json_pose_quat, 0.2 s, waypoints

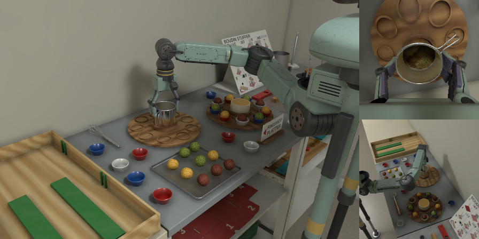R 761 113 906, 0 0 -100, 27 96 0, 90. Base. Camera -85 892 1445, 62 -64 -45, -71 -71 2
{"arm": {"position": [0.761, 0.113, 0.906], "rotation": [0.001, -0.136, -0.991, -0.002], "gripper": 0.090}, "base": [0.000, 0.000, 0.000]}

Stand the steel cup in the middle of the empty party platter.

{"arm": {"position": [0.761, 0.113, 0.902], "rotation": [-0.001, -0.136, -0.991, 0.001], "gripper": 0.108}}
